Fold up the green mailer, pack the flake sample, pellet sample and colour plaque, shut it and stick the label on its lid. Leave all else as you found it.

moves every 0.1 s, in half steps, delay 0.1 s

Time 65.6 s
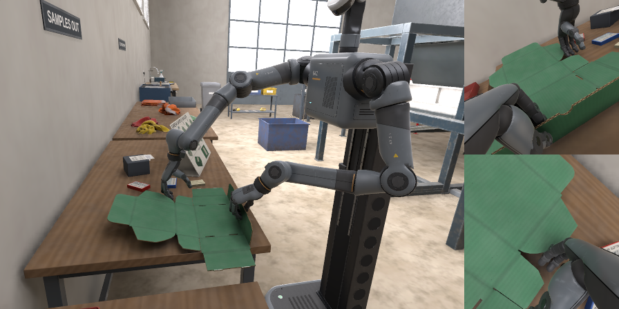C516 R449628529549587510415550483072t517502623i528591624m506591625r483591621e508520565 L508624486494596526599503513000t517467622i523453623m506453622r488454620e620573446

R514508503
R516494503e489466512
R516484503e490456510
R518472504
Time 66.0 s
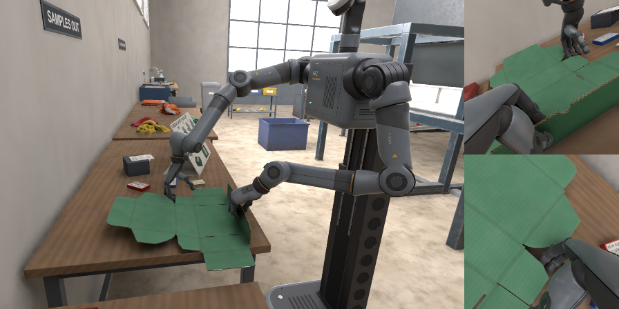C516 R452628530549587510415549483072t517502623i528592624m506591625r483591621e507513568 L508624486494596526599503513000t517467622i523453623m506453622r488454620e619573446

R523464505e492446529
R530458503500500502500e493444539
R534458495499500506500i500497501e497444542
R533468479498500510500e500456527
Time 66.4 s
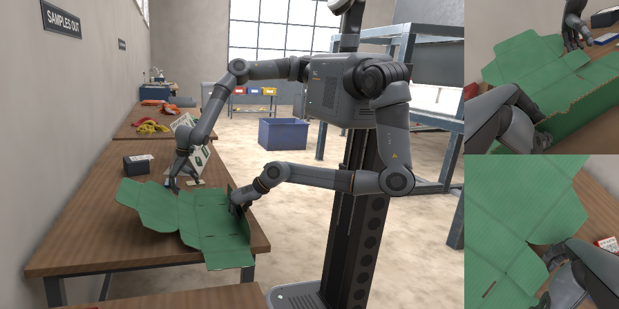C516 R458619531547588509414548483073t517502623i528593624m506591625r483591621e505500575 L507625486494596526599503513000t517467622i523453623m506453622r488454620e619573446

R533480460497500512500i500495501e501474515
R530496449497498514500e501502515
R526512448497498516500e500518510
R523526454496500518500
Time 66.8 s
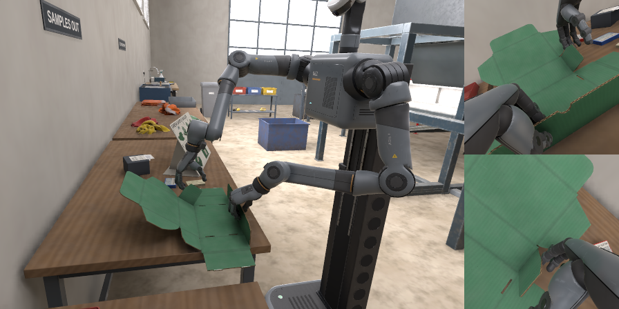C516 R464615524539592508410540482072t517503623i528591625m506591625r483591621e505498578 L508625486494596526599503513000t517467622i523453623m506453622r488454620e619573446

R522534458494500517500
R520542464494500517500
R517546471496500518500
R513546480497500516500
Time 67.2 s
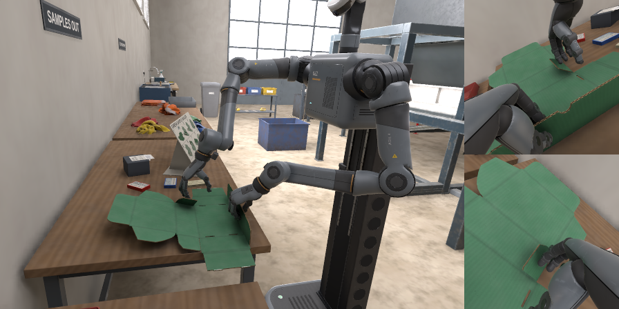C516 R470623514524597505405525481071t517503623i527589625m506591625r483591621e506509577 L508625486494596526599503513000t517467622i523453623m506453622r488454620e619573446

R507540487497500512500i500501499
R503520497498500508500
R500494508i500503499
R500462527499500504500i500502500e497462532
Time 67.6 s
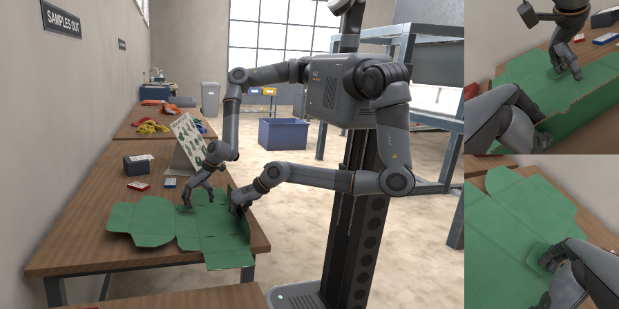C516 R472629512516599504403516481071t517503623i527589624m506591625r483591621e507514578 L508625486494596526599503513000t517467622i523453623m506453622r488454620e619573446

R503440544499500506500e500444555
R504444554499500506500e506450565
R509456561498500508500t500499500i500501500m500501500r500501500e513462571
R521458564497498512500t500496500i500504500m500504500r500504500e518468576
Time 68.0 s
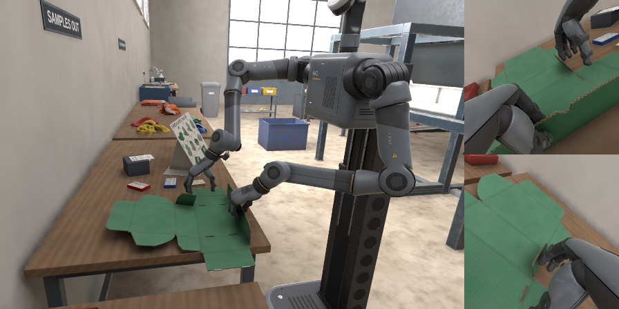C516 R473617522511599502403511481072t517503623i528591624m506591625r483591621e508503592 L508625486494596526599503513000t517467622i523453623m506453622r488454620e619573446

R535456561497496514500t500502500i500498500m500498500r500498500e530478587
R557466556495494513500t500507501i500495501m500498500
R573482549493492513500t500504500i500497500m500498500r500498500e548514589
R581496541490494510500t500504500i500497500m500499500r500498500e551528583 Le500502502
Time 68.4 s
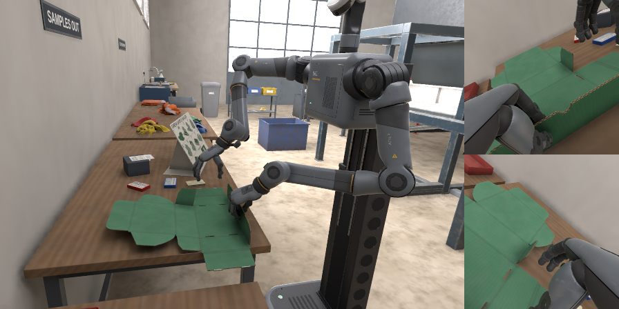C516 R483609535500600499403500477068t517505624i527589625m506591625r484590621e516502611 L508625486494596526599503513000t517467622i523453623m506453622r488454620e619573446

R584504535488494508500t500499500i500500499m500498500r500499500e549528566
R589510532488494508500i500499500
R596516530488496506500i500501500m500499500e553536555
R601522527487496505500
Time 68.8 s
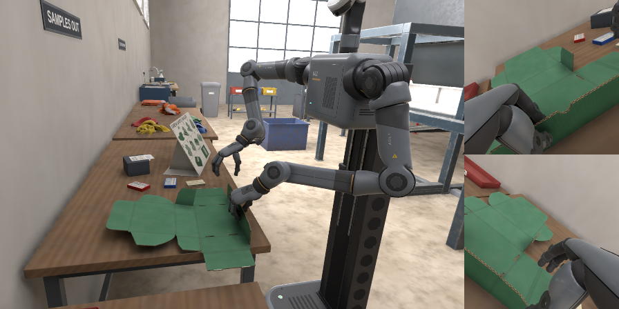C516 R500609541494599491404492473067t517505624i527588624m506589625r484589621e524506622 L508625486494596526599503513000t517467622i523453623m506453622r488454620e619573446

R596524521487496505500
R561518512
hold
hold
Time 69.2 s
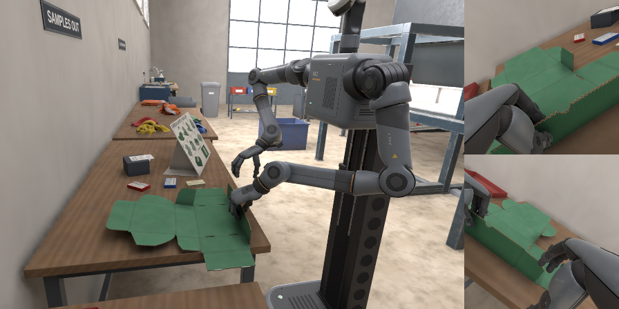C516 R519612546490598482405485472068t516505624i527589625m506589625r484589621e533514630 L508625486494596526599503513000t517467622i523453623m506453622r488454620e619573446

hold
hold
hold
R496502499
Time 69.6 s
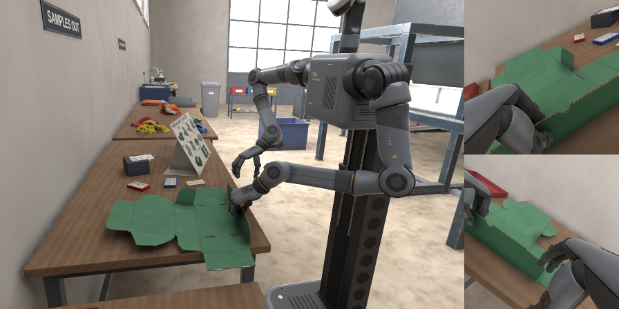C516 R519613545491598483405486472068t516505624i527589625m506589625r484589621e533514629 L508625486494596526599503513000t517467622i523453623m506453622r488454620e619573446

R494504499
hold
R496502499
hold
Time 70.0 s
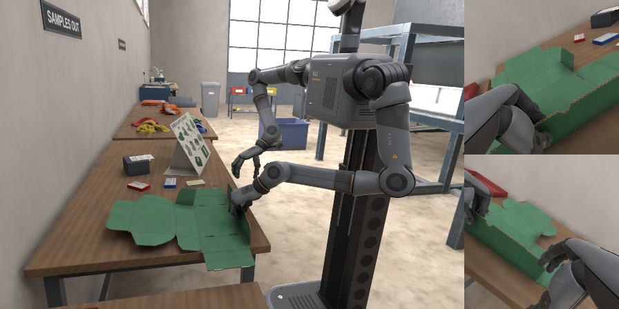C516 R518613545491598483405486472068t516505624i527589625m506589625r484589621e533514629 L508625486494596526599503513000t517467622i523453623m506453622r488454620e619573446

hold
Re514508509
Re534520522
Re543526526
Re546528525
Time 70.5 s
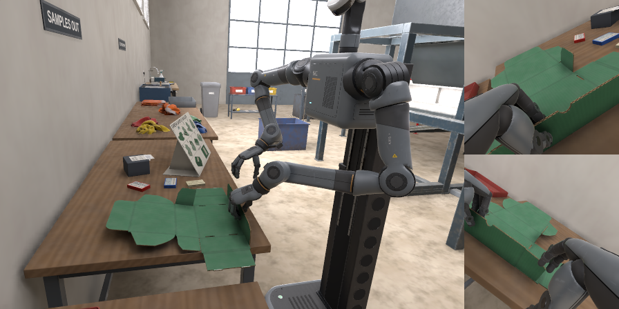C516 R518613545491598483405486472068t516505624i527589625m506589625r484589621e536516632 L508625486494596526599503513000t517467622i523453623m506453622r488454620e619573446

Re548528523
Re549528521
Re549528519
Re544526514
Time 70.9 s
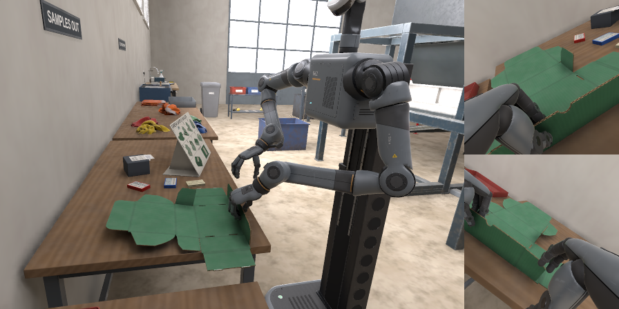C516 R519613545491598483405486472068t516505624i527589625m506589625r484589621e547522637 L508625486494596526599503513000t517467622i523453623m506453622r488454620e619573446

Re546528512
Re551530511
Re556532508
Re556532506
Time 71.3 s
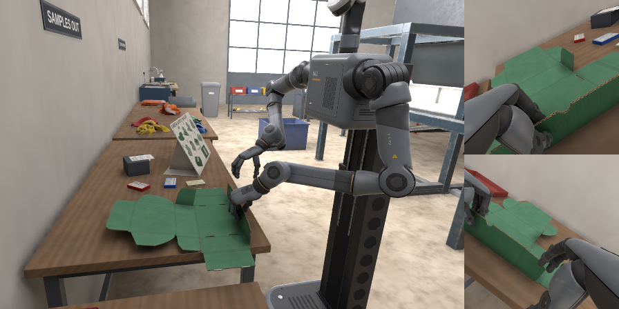C516 R518613545491598482405486472068t516505624i527589625m506589625r484589621e560530640 L508625486494596526599503513000t517467622i523453623m506453622r488454620e619573446

Re559534503
Re562534499
Re567536494
Re570538489
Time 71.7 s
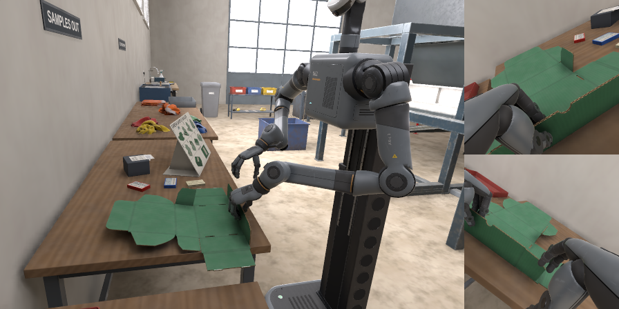C516 R518613545491598482405486473068t516505624i527589625m506589625r484589621e570535640 L508625486494596526599503513000t517467622i523453623m506453622r488454620e619573446

Re571540485
Re572540479
R498502500502500500500e567534476
Re538518484
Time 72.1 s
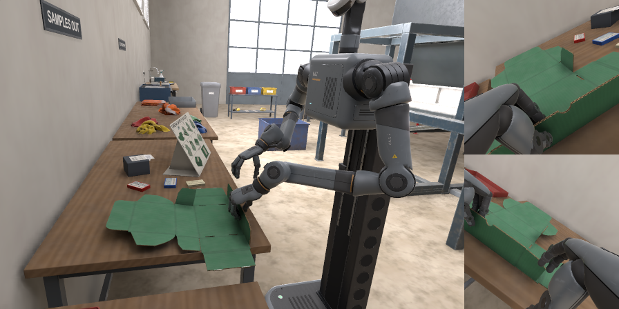C516 R518613545491598483405486473068t516505624i527589625m506589625r484589621e589545636 L508625486494596526599503513000t517467622i523453623m506453622r488454620e619573446

hold
hold
R494542499 L500522500
R491578496 L500524498
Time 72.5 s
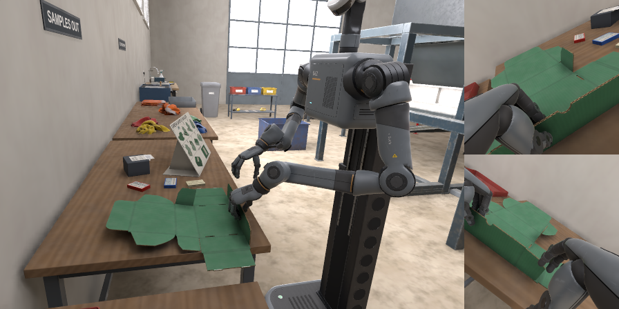C516 R518614545490598483405486472068t516505624i527589625m506589625r484589621e590546635 L508625486494596526599503513000t517467622i523453623m506453622r488454620e619573446

R483570492498500500500 L502526498
R471542492
R454518488
R440504483500500498500
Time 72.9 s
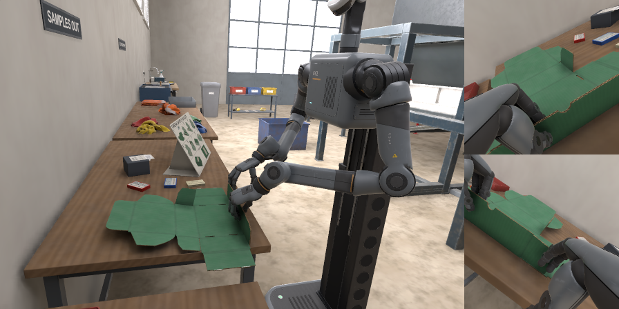C516 R513627543491598482405486472068t516505624i527589625m506589625r484589621e588554628 L508625486493596526599503513000t517467622i523453623m506453622r488454620e619573446

R440498474501500496500e438516486
R449494464501500494500t500502500i500498500m500499500r500498500e436516482
R461492452504498493500t500503500i500498500e440520474
R476492443504498491500t501509500i500496500m500497500r501493500e446522467
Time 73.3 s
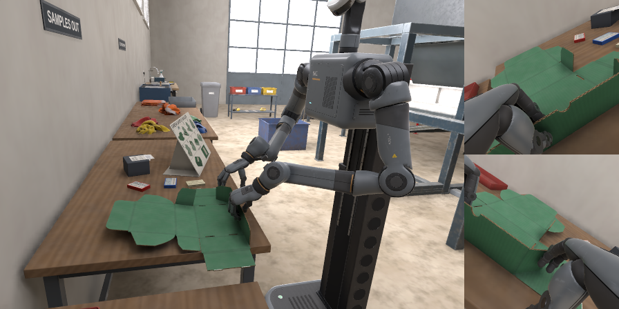C516 R503626537494598483405489472065t517505624i527586625m506588625r484588621e578557626 L507625486494596526599503513000t517467622i524453624m506453622r488454620e619573446

R490496444502498490500t501518499i499491500m500494499r501493500
R499498449502498492500t502526497i499486499m500490499r501494500
R503500458501500494500t501525495i499485498m500489499
R505500468t501515496i499487498m500489499r501491500
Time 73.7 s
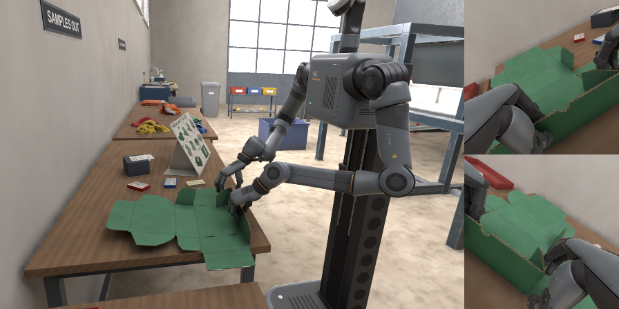C516 R502625526500599485404496471035t518527622i526575624m506580624r484581621e569562619 L507625486494596526599503513000t517467622i524453624m506453622r488454620e619573446

R505502479500500498500t500510497i499489498m500490499r501489500
R504502482500498498500t500506498
R501502486t501510497i499491498m500492499r501494500
R501502486500500498500t500503500i500496500m500495500r501493500
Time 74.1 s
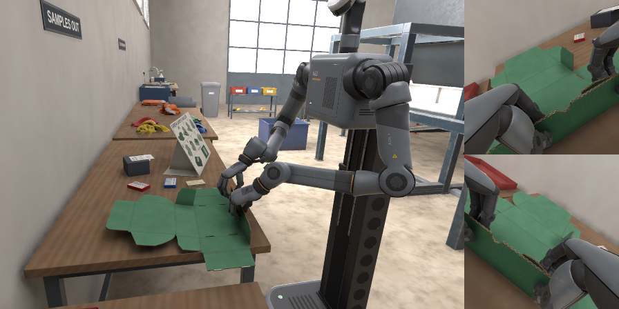C516 R503625521502599485405497470011t518539619i525564622m506569623r485571621e568564615 L508625486494596526599503513000t517467622i524453624m506453622r488454620e619573446

R499502487t500499502i500499501
R498502489500500498500t501501500i500499500
R499502494t501501500i500499500
R499502494500500498500t501501500i500498500m500498500r500498500
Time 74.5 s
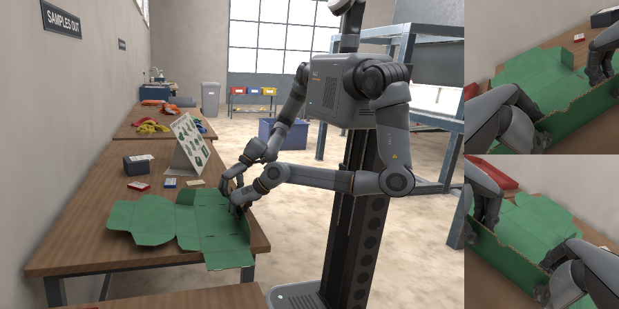C516 R504625519503599486404498471008t518539620i525562623m506565623r486564621e567565613 L507625486494596526599503513000t517466622i524453624m506453622r487454620e619573446

R497502493t500500501m500498501r500496500
R497502493500500498500
R497502493t500502500i500497500m500498500r500496500
Rt500504499m500498500
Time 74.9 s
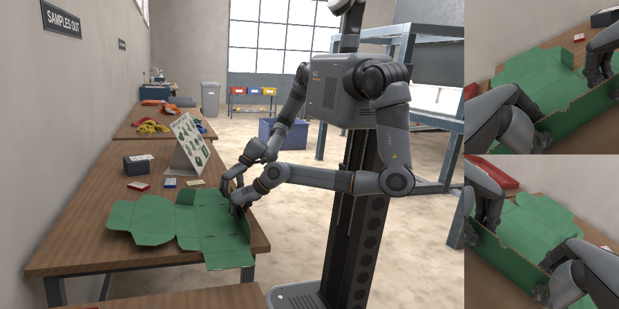C516 R504625518504599486404499471008t518538621i525562624m506563624r486560621e567566612 L508625486494596526599503513000t517467622i524453624m506453622r487454620e619573446

R498502498i500496500m500498500r500498500
R498502498500498498500i500497499
R496500499t500501500i500499500m500501500r500501500
R496500501t500499500i500501500m500502500
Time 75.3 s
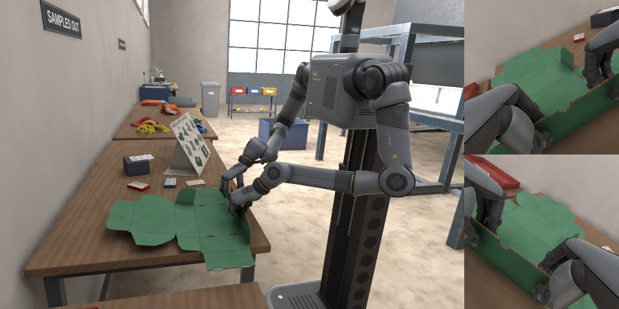C516 R504625518504599486405500470006t517538621i525561624m506561624r486559621e566566611 L508625486494596526599503513000t517467622i524453624m506453622r487454620e619573446

R493496503t500498500i500501500m500503500r500503500
R493490505t500501500i500499500m500500499r500499500
R492470508t501500500i500499500m500501500r500501500e489488514
R492448510t500498500i500502499m500503500r500503500e485484519
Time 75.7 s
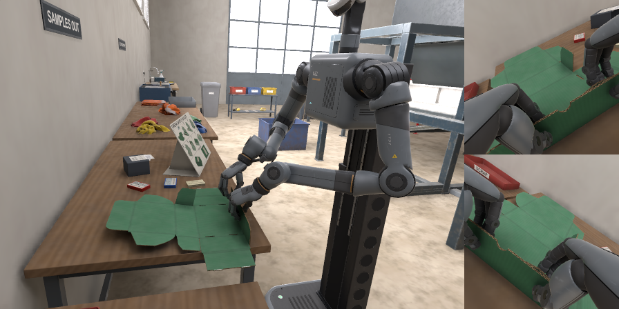C516 R503623518505599486405500470010t517537622i525563625m506563623r486560621e566565612 L508625486494596526599503513000t517466622i524453624m506453622r487454620e619573446

R489436512t500487501i501510500m500510501r499512500e485482519
R489438512t499492501i500505500m500502501r499506500e483480519
R485454513503492497500t500490501i501507500m500506501r499508500e473476519
R479474514506482491500t500489501i501508500m500509500r499510500e464472516
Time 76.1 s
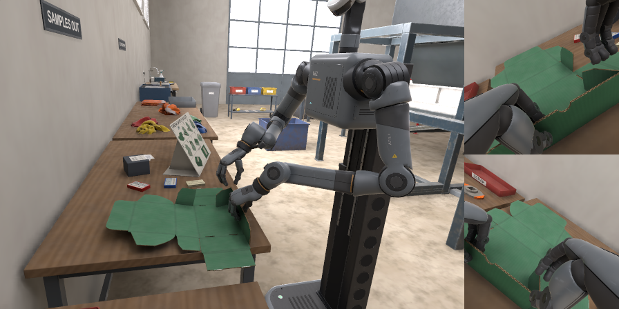C516 R501609522505599487405501468026t517527623i526570624m506569624r485569621e561560618 L508625486494596526599503513000t518466622i524453624m506453622r487454620e619573446

R474482515509474488500t500484501i501514500m500515500r499514500e453466516
R475488513509470488500t500481500i502516500m500516500r499516500e447460517
R475490513507466487500t500481500i502518500m500518500r498518500e447456515
R474492515507466487500t500485501i501514501m500518500r499516499
